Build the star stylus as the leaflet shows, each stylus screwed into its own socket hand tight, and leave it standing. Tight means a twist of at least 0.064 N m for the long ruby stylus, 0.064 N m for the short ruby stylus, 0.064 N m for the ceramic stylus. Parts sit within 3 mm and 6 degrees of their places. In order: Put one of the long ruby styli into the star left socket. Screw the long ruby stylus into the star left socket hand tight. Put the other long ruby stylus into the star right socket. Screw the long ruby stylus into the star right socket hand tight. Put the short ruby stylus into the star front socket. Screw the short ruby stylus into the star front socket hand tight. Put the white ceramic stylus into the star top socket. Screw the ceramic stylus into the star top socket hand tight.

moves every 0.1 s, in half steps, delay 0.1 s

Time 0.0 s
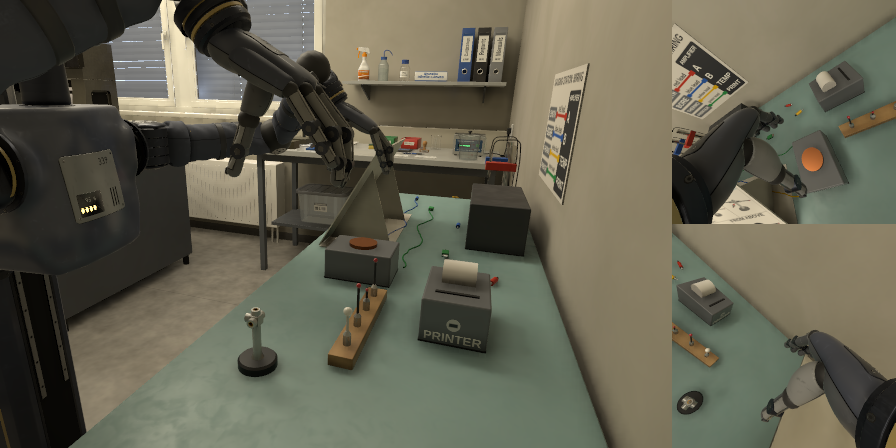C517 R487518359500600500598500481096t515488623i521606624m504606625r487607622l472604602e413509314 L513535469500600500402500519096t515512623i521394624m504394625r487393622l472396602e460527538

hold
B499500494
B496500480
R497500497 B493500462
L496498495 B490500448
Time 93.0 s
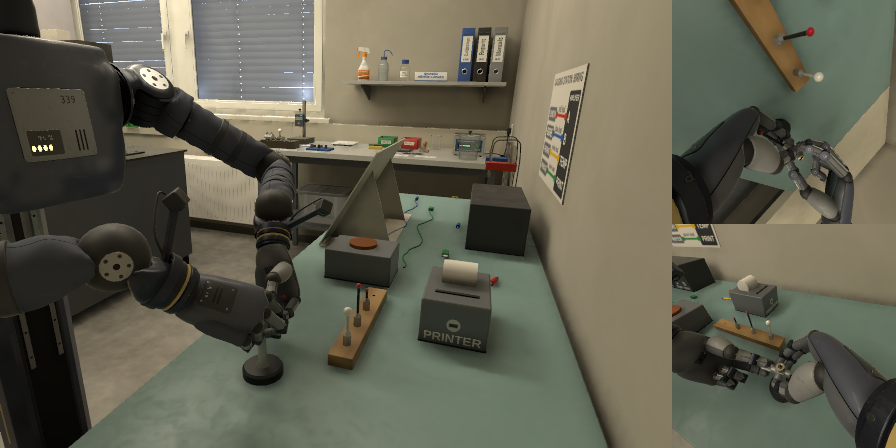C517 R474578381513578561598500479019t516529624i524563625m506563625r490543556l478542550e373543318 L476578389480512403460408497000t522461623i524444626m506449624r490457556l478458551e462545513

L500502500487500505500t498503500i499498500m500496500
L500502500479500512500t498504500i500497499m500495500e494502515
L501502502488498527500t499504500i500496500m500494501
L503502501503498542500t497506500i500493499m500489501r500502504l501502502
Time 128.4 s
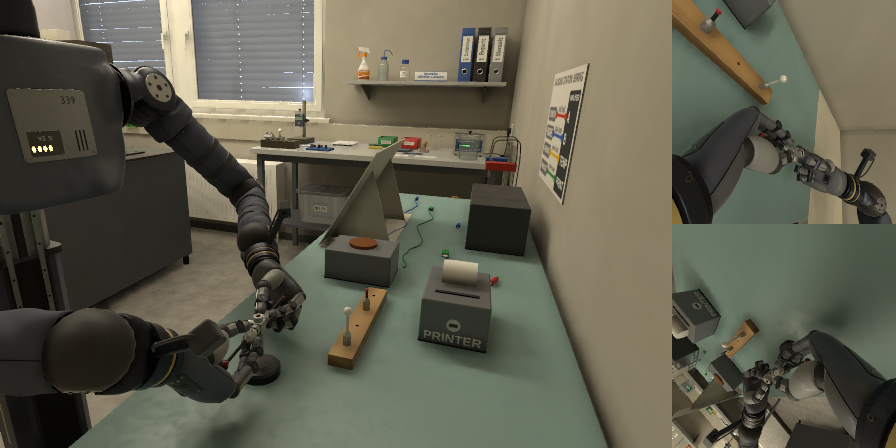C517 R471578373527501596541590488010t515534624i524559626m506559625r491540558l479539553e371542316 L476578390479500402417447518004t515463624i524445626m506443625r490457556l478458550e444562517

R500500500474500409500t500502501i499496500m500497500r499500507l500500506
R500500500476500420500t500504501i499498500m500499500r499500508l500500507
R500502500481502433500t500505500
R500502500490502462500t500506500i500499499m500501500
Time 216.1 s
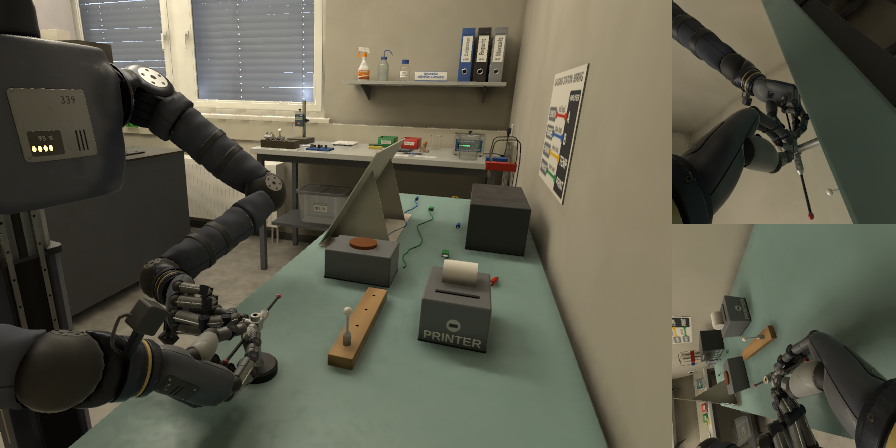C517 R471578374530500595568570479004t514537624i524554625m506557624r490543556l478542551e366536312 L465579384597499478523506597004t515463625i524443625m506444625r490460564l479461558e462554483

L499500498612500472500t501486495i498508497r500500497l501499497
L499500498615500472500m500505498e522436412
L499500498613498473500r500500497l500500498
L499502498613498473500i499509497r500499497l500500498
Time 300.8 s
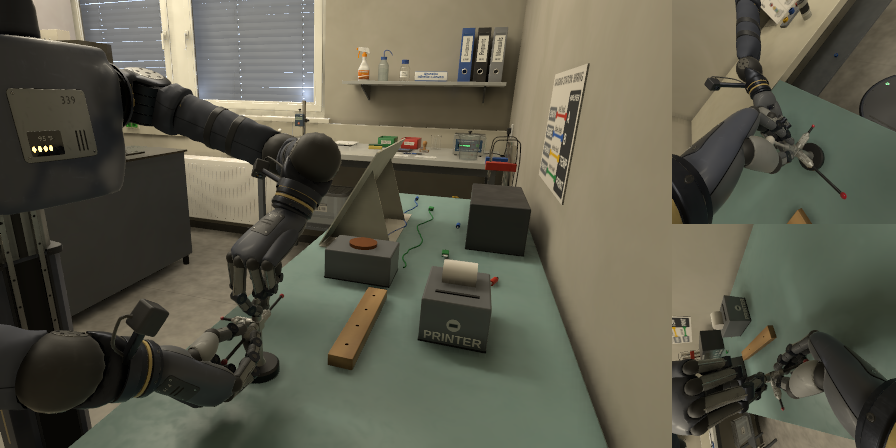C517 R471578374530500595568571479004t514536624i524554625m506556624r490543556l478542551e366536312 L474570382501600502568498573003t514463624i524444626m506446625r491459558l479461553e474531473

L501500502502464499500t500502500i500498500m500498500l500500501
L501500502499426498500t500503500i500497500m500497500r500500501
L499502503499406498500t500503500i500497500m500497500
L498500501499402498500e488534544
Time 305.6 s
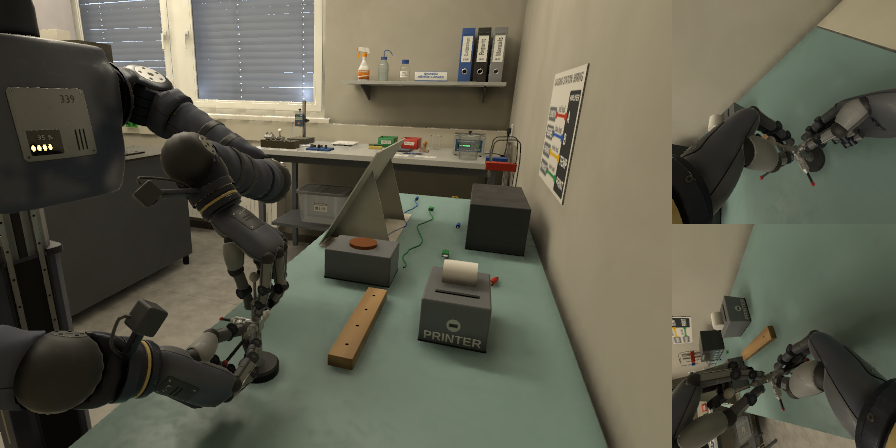C517 R471578374530500595568570479004t514536624i524554625m506556624r490543556l478542551e366536312 L473570382501600502409500542004t513464625i524444626m506446625r490460566l479461559e466543467

L501502502501608502500t503483494i498510496m500505498l501500497
L500500500499610503500i497511496r500500497l501499498e523466565
L502500499500606504500l501499498
L502500499500598504500r500500497l500500498
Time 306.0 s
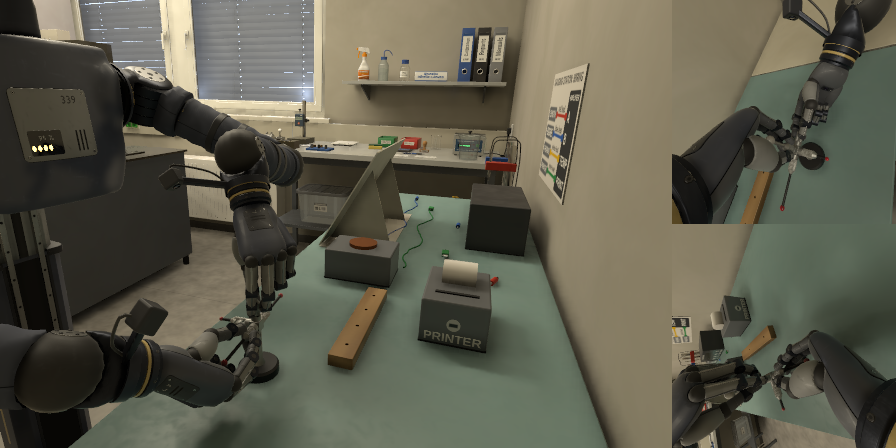C517 R471578374530500595568570479004t514536624i524554625m506556624r490543556l478542551e366536312 L473570383502600503466498594002t514462625i525443626m507447624r490460562l479460556e472537482

L502500499499594503500r500499497l500500498
L502500499499594503500
L502500499500592504500r500499497l500499498
L501500497500584504500
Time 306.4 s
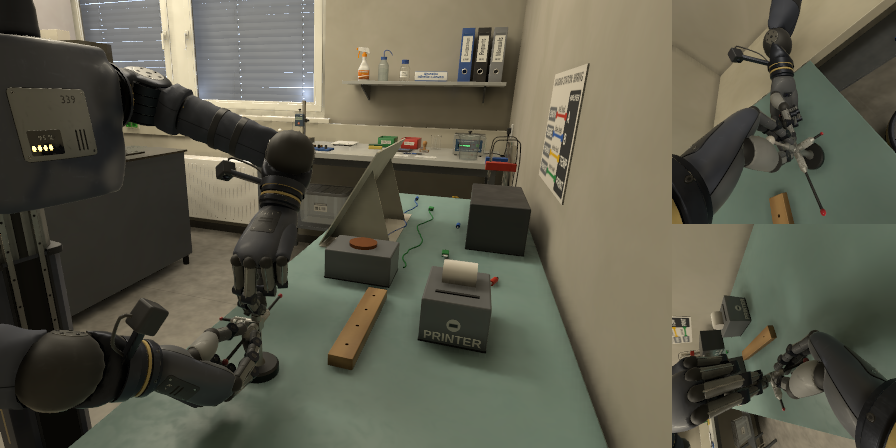C517 R471578374530500595568570479004t514536624i524554625m506556624r490543556l478542551e366536312 L474570382501600502536497593002t514462625i525443626m507447625r490459559l479460553e474532481

L499498498501568502500t502488496i498509497m499503499
L500498500500534500500t501496499i499503499m500501500r500500501
L501500502500496500500t500501500i500499500m500499500l500501501
L499500503501452497500t500502500i500498500m501498500e506500540
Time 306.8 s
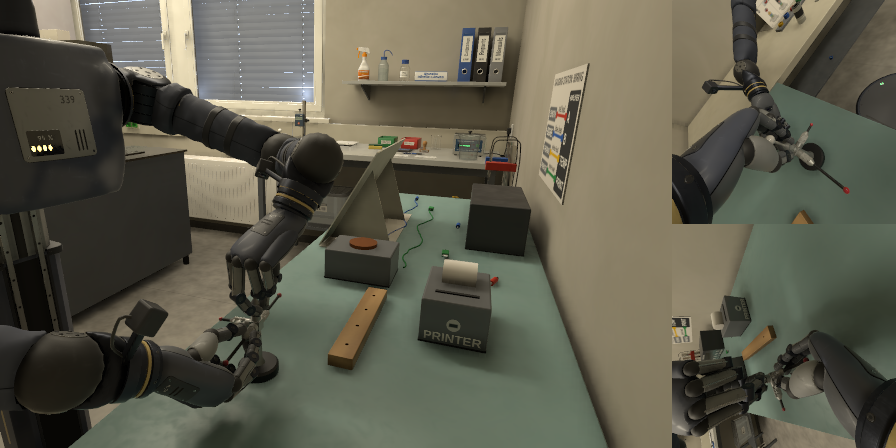C517 R471578374530500595568571479004t514536624i524554625m506556624r490543556l478542551e366536312 L474570382501600502568498573003t514463625i525442627m506447625r490459558l478459552e474531472

L501500502501418497500t500503500i500497500m500497500
L499500503499404498500t500504500i500496500m500496500e500514557
L498502501496404497500
L498500497498404497500m500498500
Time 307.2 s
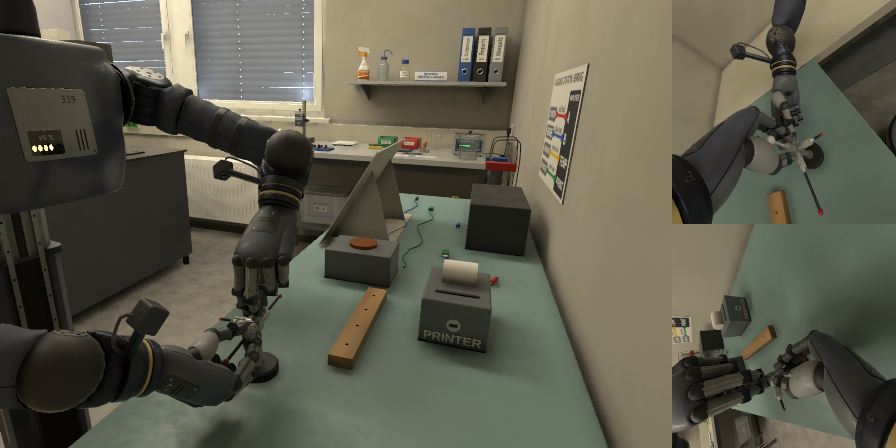C517 R471578374530500595568570479004t514536624i524554625m506556624r490543556l478542551e366536312 L474570383501600503515497599011t514467625i525438627m506442625r490459558l478460553e474532482

L498500497498404497500t501500500r500500502l501500502
L499500498498402497500i499501499m500499500l501501502
L499500498498396497500t501499500i499502499l501502503
L498498497498390497500t501495499i499507499m500503500r500501506l500501505
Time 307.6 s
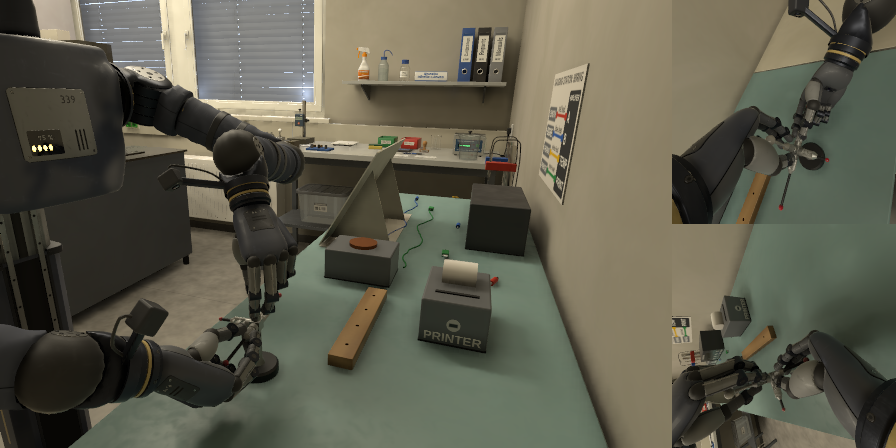C517 R471578374530500595568570479004t514536624i524554625m506556624r490543556l478542551e366536312 L473570383500600502444498583013t514467625i524438626m506441625r490459560l479461555e473536482

L498498497501402497500t501493499m500504500
L499500498501424497500i500506500m500505501
L499500498501462497500t501500500i500501500m500505500
L500502500502500499500m500505500
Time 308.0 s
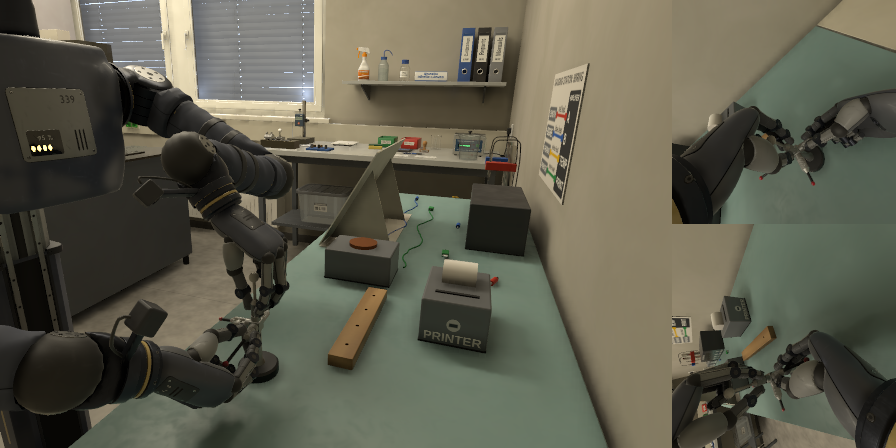C517 R471578373530500595568570479004t514536624i524554625m506556624r490543556l478542551e366536312 L473570382501600501405500533005t514464625i524443626m507445626r490460566l479461559e468541467

L503502501503548501500t502493498i499504498m500502498
L503502501503588501500t502487496i499507498m499502498r500499498l501499498e527478572
L501502502502608503500t502485496r500500497
L501500502500612504500t501485495i498508497m500503498l501500497
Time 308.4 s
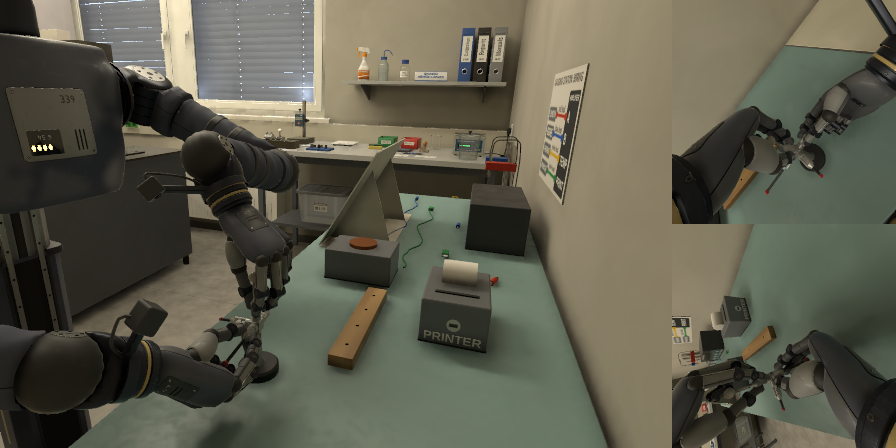C517 R471578374530500595568570479004t514536624i524554625m506556624r490543556l478542551e366536312 L473570382501600503428499570004t515464624i525443626m506447625r490460565l479461559e470539474

L502500499499604503500t502485495i497510497m500504498r500500497l501500497e521462550
L502498499499596503500i497510496r500500497
L502498499500592504500r500500497l500500498
L502500499499590503500t501487495r500500497l500500498
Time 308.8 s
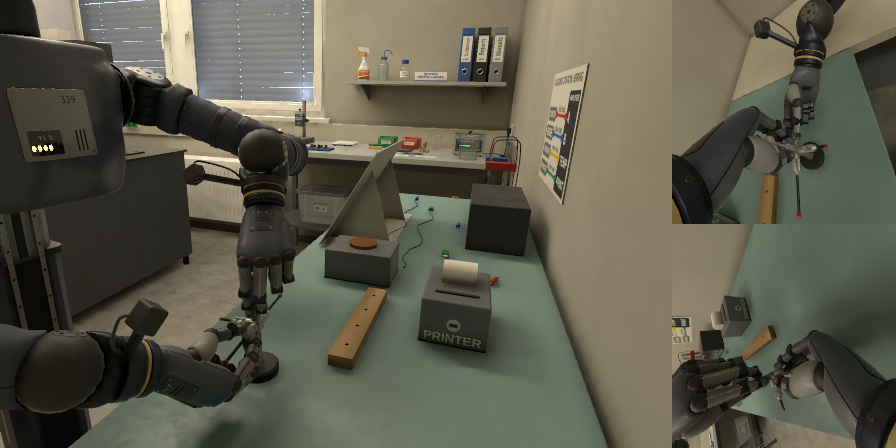C517 R471578374530500595568571479004t514536624i524554625m506556624r490543556l478542551e366536312 L473570383501600503497497600002t515462624i524443626m506447625r490460561l479461555e474532484

L502498499499590503500
L502498499500584504500r500499497l500499498
L501498497499576503500
L499498498500552500500
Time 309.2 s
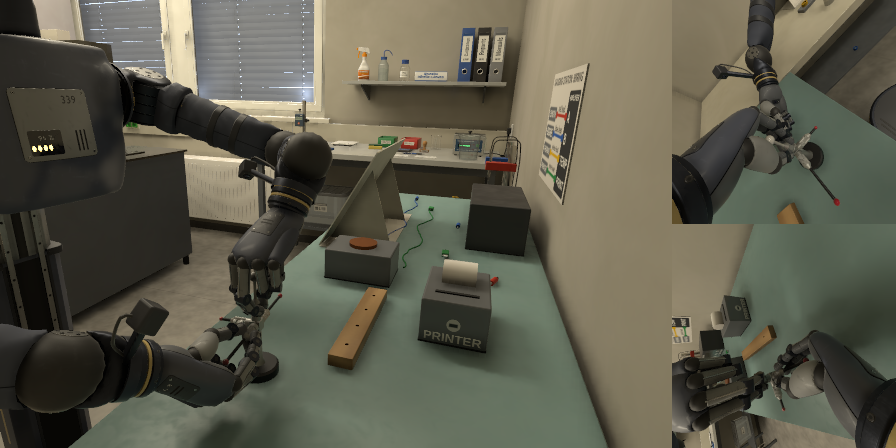C517 R471578374530500595568571479004t514536624i524554625m506556624r490543556l478542551e366536312 L474571382501600502558498581002t514462624i524443626m506447625r491460558l479460553e475530477

L500498500500522500500r499499499l500499499
hold
Rt500513496 L501498502
Lr500499499l500499499
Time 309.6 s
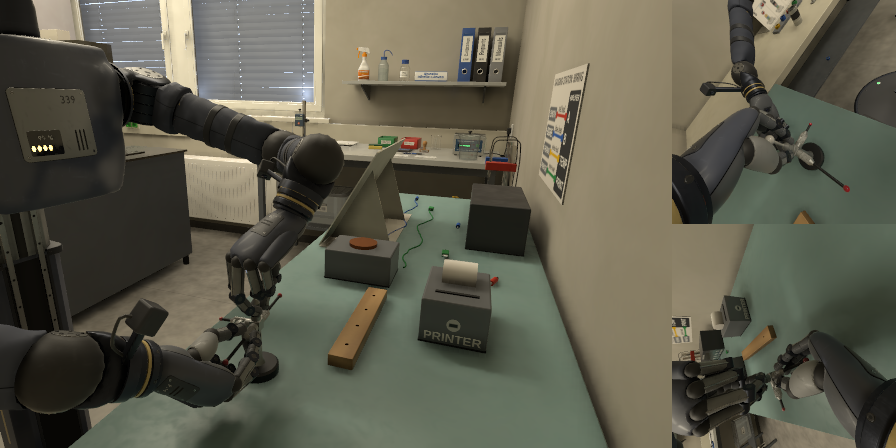C517 R471578374530500595568571479004t514536624i524554625m506556624r490543556l478542551e366536312 L474570382501600502571498571002t514462624i524443626m506447625r490459557l478459552e474529472

Lt501488496
L500498500500496500500t500494498i499505498m500502499
L499498503498490501500t500501500i500499500m500499500r500501501l500501501
L499498503499464498500t500502500i500498500m500498500
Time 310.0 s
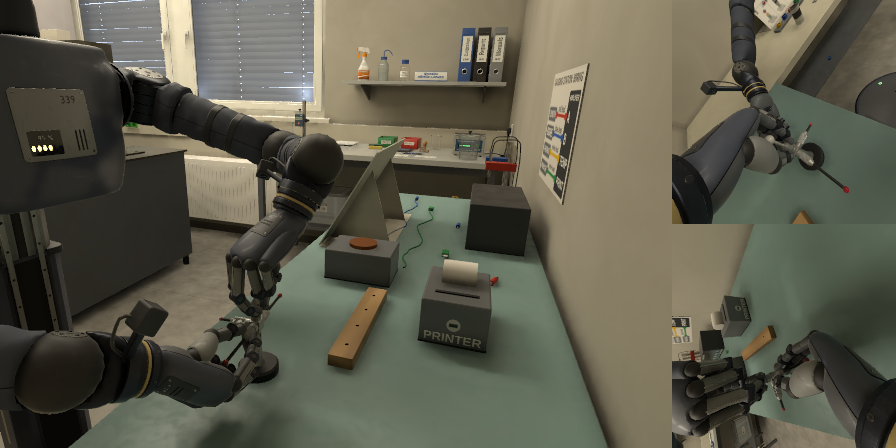C517 R471578374530500595568571479004t514536624i524554625m506556624r490543556l478542551e366536312 L474570382501600502569498572003t514463624i525442626m506446625r490458556l478458551e474529472

L499500503499430498500t500503500i500497500m500497500
L499500503499412498500
L498500501499406498500e492528543
L497500499499406498500t501500500e485540522
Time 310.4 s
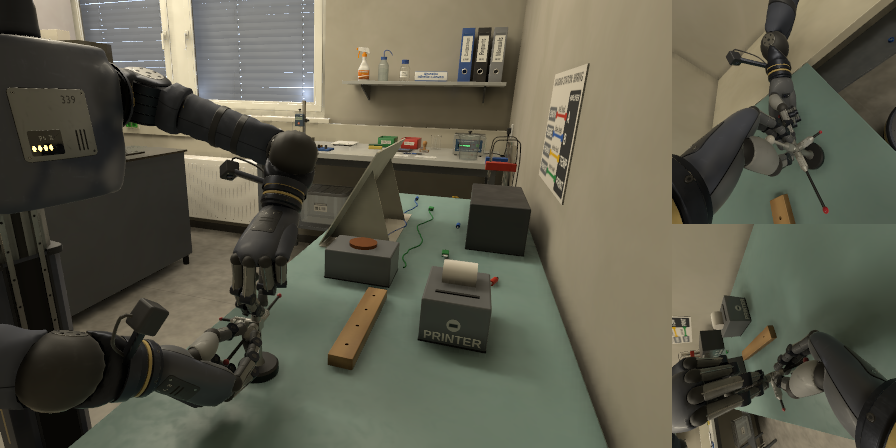C517 R471578374530500595568570479004t514536624i524554625m506556624r490543556l478542551e366536312 L474570383501600502523498597010t514466624i525439626m506443625r490459557l478459552e475530482

L499500498497404499500t500499500
L499502498499404498500
L499502498499400498500m500498500r500500501l501500501
L499500498499390498500t500501500i499500500r500500503l500500503
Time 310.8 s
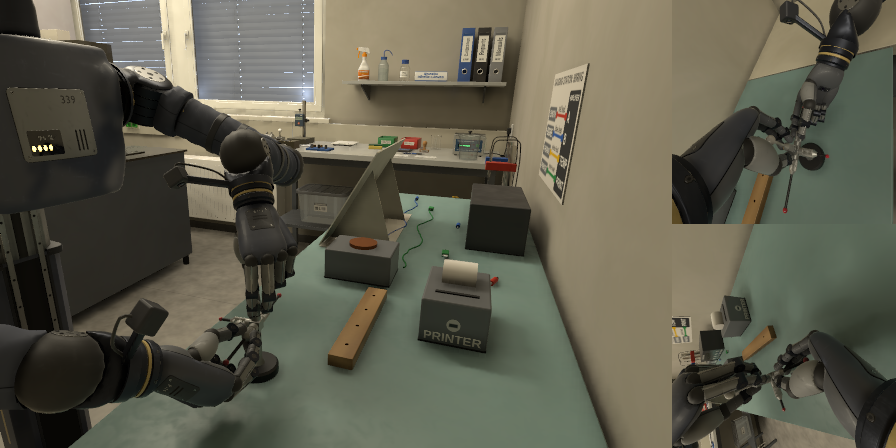C517 R471578374530500595568570479004t514536624i524554625m506556624r490543556l478542551e366536312 L473570383500600502453499588009t514465624i525439626m506443625r490459557l478459552e472538483

L498500497501394497500t501496500i499507499m500504500r500501509l501502507
L498500497501412497500m500504500
L499500498501442497500t501500500i500507499m500505500r500500505
L500502500502480499500i499500500m500505500
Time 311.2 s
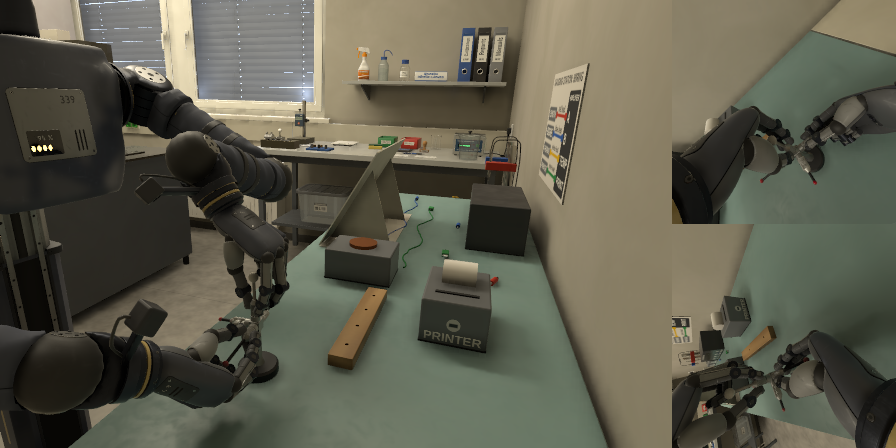C517 R471578373530500595568570479004t514536624i524554625m506556624r490543556l478542551e366536312 L473570382501600500407500536006t513465625i524443626m506445625r490460566l479461559e467543469

L501504502503524501500t502496499i499502499m500500499
L501502502503570501500t502489498i499504499m500501499r500500499l500500499e525480557
L501502502503600501500t502485496i499507498m500502498r500500497l501500497
L501502502501610502500t501484495i498509497m500504498
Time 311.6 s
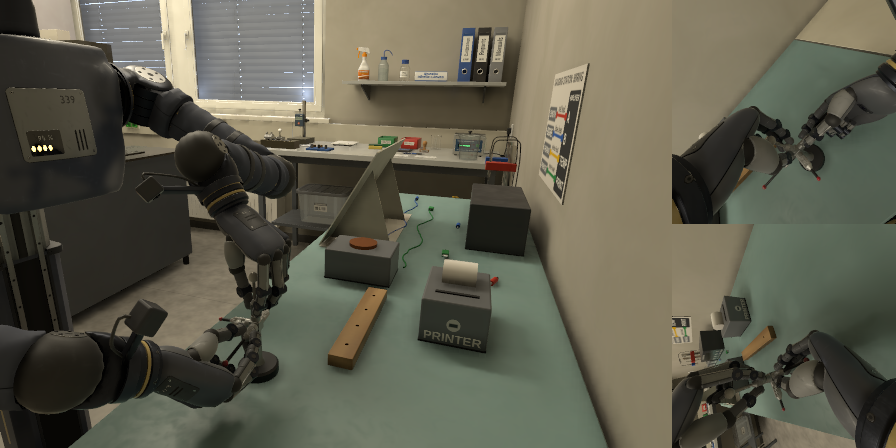C517 R471578374530500595568570479004t514536624i524554625m506556624r490543556l478542551e366536312 L473570382501600502421500562004t515464624i524442626m506447624r490460565l479461559e468542472

L500500500501610502500t501486495i498510496m500505498r500500497e524462560
L502500499499602503500i497511496r500500497l500500498
L502500499499596503500l500500498
L502500499499594503500r500500497l500500498
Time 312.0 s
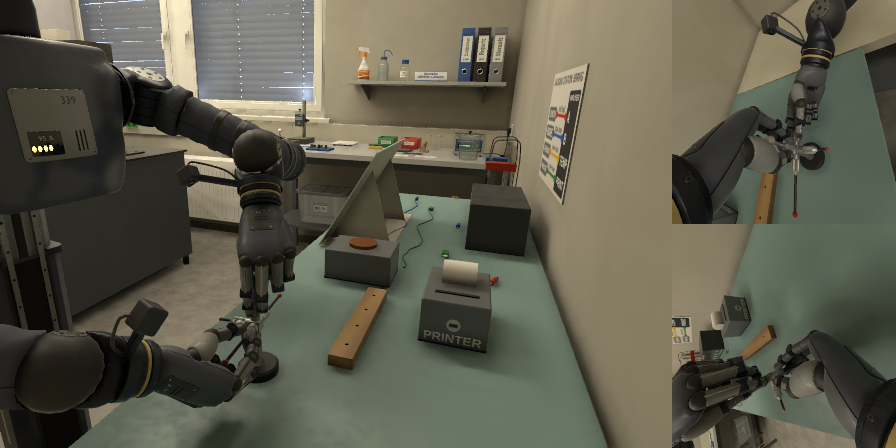C517 R471578374530500595568571479004t514536624i524554625m506556624r490543556l478542551e366536312 L473570383501600502489498599002t514462624i524443626m506447624r490460562l479461556e473535484

L502500499501594502500r500500497l501499498
L502500499501590502500
L500498500499580503500r500499498l500499498
L500498500499558503500t501492498i499507498m500503499l500500499
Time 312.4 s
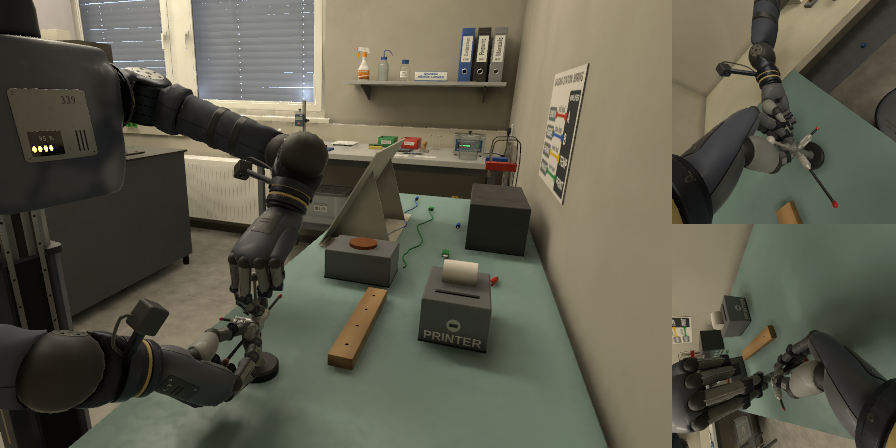C517 R471578374530500595568571479004t514536624i524554625m506556624r490543556l478542551e366536312 L474570382501600502554498584002t514462624i524442626m506447625r490460559l479460553e474531478

L500498500500524500500t500499500i500501500m500501500r500500501l500500501
L500500500502484499500t500501500i500499500m500499500
L499500503502440499500t500502500i499497500m500497500
L499500503499412498500t500503499i499497499m500496499
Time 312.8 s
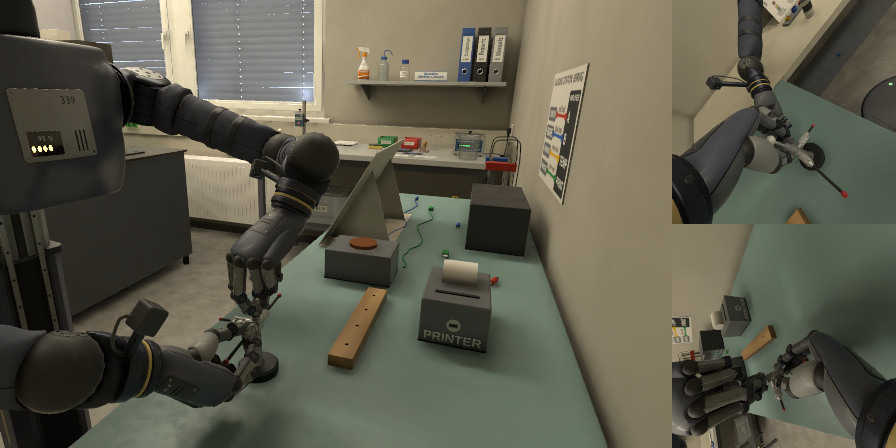C517 R471578374530500595568571479004t514536624i524554625m506556624r490543556l478542551e366536312 L474570382501600502559498581005t514464625i525441627m506446625r491460559l479460554e474531474

L499502503499402498500
L498500501497404499500t500501500e496514534
L498500497496404497500i500499500
L498500497499404498500
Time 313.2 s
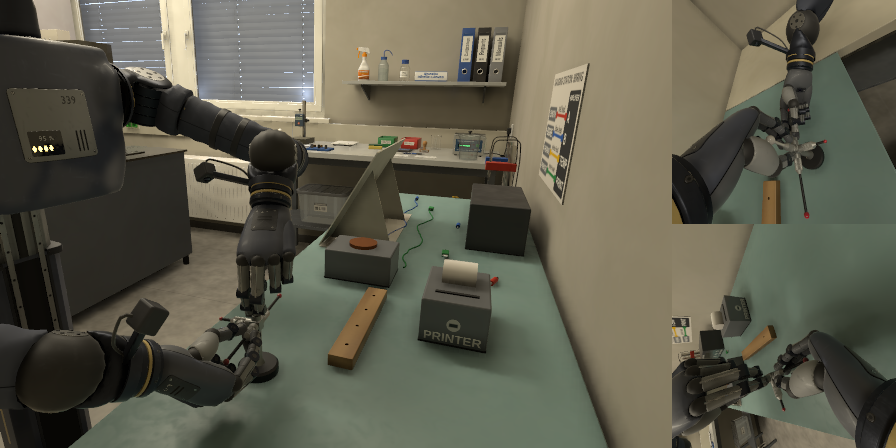C517 R471578374530500595568570479004t514536624i524554625m506556624r490543556l478542551e366536312 L473570383501600502491498600011t514466624i524438626m506442624r491460559l479460554e474533484

L498500497499400498500m500499500l500501501
L499500498498392497500i500501500m500499501r500500502l500501502
L498498497498392497500t501495500i500506500m500503501r500500507l500501506
L498500497501408497500
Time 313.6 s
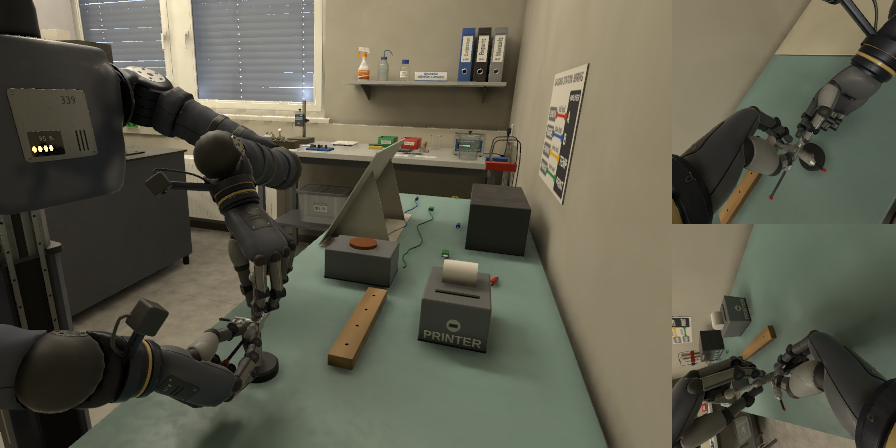C517 R471578374530500595568571479004t514536624i524554625m506556624r490543556l478542551e366536312 L473570383500600501424500564011t514466624i524438626m507441625r491460561l479461555e471538478

L499500498501436497500t501500500i500507500m500505500
Li500502499m500505500
L500502500502512499500t502495499i499503499m500501500
L501502502503562501500t502488497i499504498m500502498r500500498l500500499e521482550
